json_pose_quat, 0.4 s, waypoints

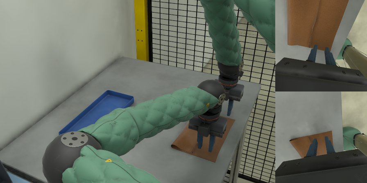R 428 -573 39, 0 0 -100, -100 9 0, 26. L 447 -351 39, 0 -1 -100, -100 8 0, 26. Base. Camera 298 464 766, 37 -77 -53, -91 -41 -4
{"right": {"position": [0.428, -0.573, 0.039], "rotation": [0.000, -0.674, 0.739, 0.001], "gripper": 0.026}, "left": {"position": [0.447, -0.351, 0.039], "rotation": [0.002, 0.677, -0.736, 0.003], "gripper": 0.026}, "base": [0.000, 0.000, 0.000]}

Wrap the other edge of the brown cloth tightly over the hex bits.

{"right": {"position": [0.394, -0.572, 0.032], "rotation": [-0.001, -0.674, 0.739, 0.002]}, "left": {"position": [0.413, -0.349, 0.032], "rotation": [0.002, 0.677, -0.736, 0.001]}}
